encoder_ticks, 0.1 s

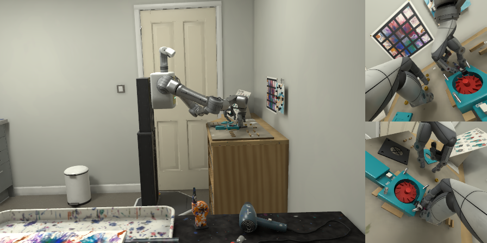R joints 60 31 -60 89 75 -65 -28, 659 -12 919, 8 -14 -99, 2 99 -14, 6, tips 17 39 134, 26 61 136, 6 62 135, -11 46 60. L joints 30 31 -59 120 -15 -88 75, 598 94 956, 38 1 -93, -92 -7 -38, 12, tips 15 -30 134, 16 -71 135, 7 -47 80, -11 -44 72. Torso joints 796. Base. Camera 313 -2492 1437, -5 98 -18, 100 4 -4
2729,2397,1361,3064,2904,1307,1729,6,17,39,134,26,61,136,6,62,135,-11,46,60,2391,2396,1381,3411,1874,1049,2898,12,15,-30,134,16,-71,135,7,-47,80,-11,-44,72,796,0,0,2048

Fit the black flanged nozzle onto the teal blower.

2729,2395,1363,3056,2912,1305,1724,0,14,72,119,22,44,128,6,46,126,-11,45,61,2391,2396,1381,3411,1874,1049,2898,12,15,-31,134,16,-71,135,7,-47,80,-11,-44,71,796,0,0,2048
